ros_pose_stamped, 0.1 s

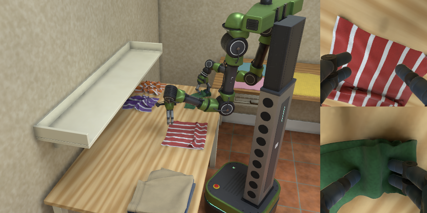R 507 -169 23, -5 -7 -100, -53 -85 8, 37, tips 0 -27 145, 12 27 146, -12 27 146. L 365 427 131, 0 1 -100, 70 -71 -1, 60, tips 0 39 145, 12 -38 147, -12 -38 147. Base. Camera -659 1669 1182, 57 -64 -51, -76 -65 -2
right_pose: {position: {x: 0.5066, y: -0.1694, z: 0.0232}, orientation: {x: 0.961, y: -0.275, z: -0.014, w: 0.040}}
right_gripper: {position: 0.0369}
right_thumb: {thumb_x: 0.0000, thumb_y: -0.0266, thumb_z: 0.1451}
right_index: {index_x: 0.0115, index_y: 0.0274, index_z: 0.1464}
right_middle: {middle_x: -0.0115, middle_y: 0.0274, middle_z: 0.1461}
left_pose: {position: {x: 0.3649, y: 0.4274, z: 0.1311}, orientation: {x: -0.926, y: -0.378, z: 0.000, w: 0.003}}
left_gripper: {position: 0.0599}
left_thumb: {thumb_x: 0.0000, thumb_y: 0.0387, thumb_z: 0.1451}
left_index: {index_x: 0.0115, index_y: -0.0382, index_z: 0.1465}
left_middle: {middle_x: -0.0115, middle_y: -0.0384, middle_z: 0.1467}
base: {forward: 0.0000, left: 0.0000, turn_left: 0.000}

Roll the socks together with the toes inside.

right_pose: {position: {x: 0.5080, y: -0.1668, z: 0.0206}, orientation: {x: 0.961, y: -0.275, z: -0.013, w: 0.039}}
right_gripper: {position: 0.0000}
right_thumb: {thumb_x: 0.0000, thumb_y: -0.0026, thumb_z: 0.1351}
right_index: {index_x: 0.0115, index_y: 0.0074, index_z: 0.1404}
right_middle: {middle_x: -0.0115, middle_y: 0.0084, middle_z: 0.1401}
left_pose: {position: {x: 0.3650, y: 0.4272, z: 0.1311}, orientation: {x: -0.926, y: -0.378, z: 0.000, w: 0.003}}
left_gripper: {position: 0.0602}
left_thumb: {thumb_x: 0.0000, thumb_y: 0.0386, thumb_z: 0.1451}
left_index: {index_x: 0.0115, index_y: -0.0388, index_z: 0.1465}
left_middle: {middle_x: -0.0115, middle_y: -0.0382, middle_z: 0.1474}
base: {forward: 0.0001, left: -0.0001, turn_left: 0.000}
